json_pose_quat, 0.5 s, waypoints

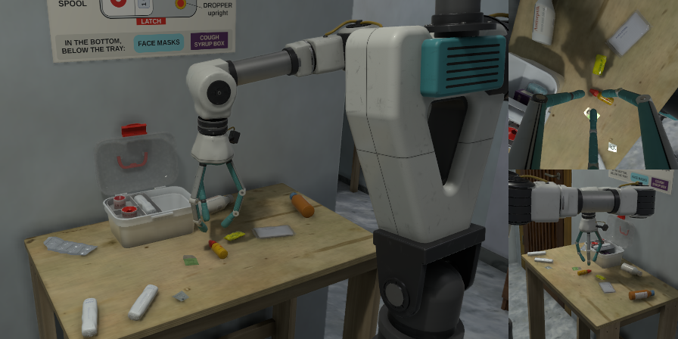R 490 80 63, 3 -1 -100, -100 7 -3, 39, tips 0 -26 200, 23 13 199, -23 13 199. Base. Camera -397 578 558, 78 -53 -35, -55 -83 3
{"arm": {"position": [0.490, 0.080, 0.063], "rotation": [0.010, -0.680, 0.733, -0.015], "gripper": 0.039, "thumb": [0.000, -0.026, 0.200], "index": [0.023, 0.013, 0.199], "middle": [-0.023, 0.013, 0.199]}, "base": [0.000, 0.000, 0.000]}

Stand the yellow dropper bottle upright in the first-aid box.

{"arm": {"position": [0.492, 0.079, 0.015], "rotation": [0.014, -0.685, 0.728, -0.011], "gripper": 0.040, "index": [0.023, 0.013, 0.200]}}
